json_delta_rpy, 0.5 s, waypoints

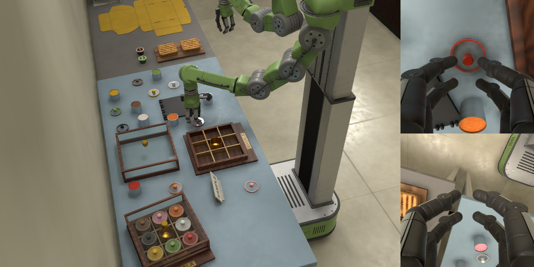R 216 -556 158, 0 0 -100, -33 94 0, 15, tips 19 -16 147, 18 16 147, -18 15 147, -18 -15 147. L 505 -68 32, 0 0 -100, 34 94 0, 26, tips 18 21 147, 18 -21 147, -18 -21 146, -18 21 147. Base. Camera 732 1426 1408, -12 -70 -70, -97 23 -7

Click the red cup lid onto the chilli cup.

{"right": {"position": {"x": -0.2, "y": 0.1, "z": 0.1}, "rotation": {"roll": -0.1, "pitch": 0.0, "yaw": 0.0}, "thumb": {"thumb_x": 0.0, "thumb_y": 0.0, "thumb_z": 0.1}, "index": {"index_x": 0.0, "index_y": -0.1, "index_z": 0.0}, "middle": {"middle_x": 0.0, "middle_y": -0.1, "middle_z": 0.0}, "ring": {"ring_x": 0.0, "ring_y": 0.0, "ring_z": 0.1}}, "left": {"position": {"x": -0.3, "y": 0.7, "z": -7.9}, "rotation": {"roll": -0.3, "pitch": -0.3, "yaw": -0.5}, "grip": 0.10, "thumb": {"thumb_x": 0.0, "thumb_y": -8.7, "thumb_z": -1.0}, "index": {"index_x": 0.0, "index_y": 9.7, "index_z": -1.4}, "middle": {"middle_x": 0.0, "middle_y": 7.3, "middle_z": -1.0}, "ring": {"ring_x": 0.0, "ring_y": -8.7, "ring_z": -1.5}}, "base": {"forward": 0.8, "left": -0.3, "turn_left": 0.0}}
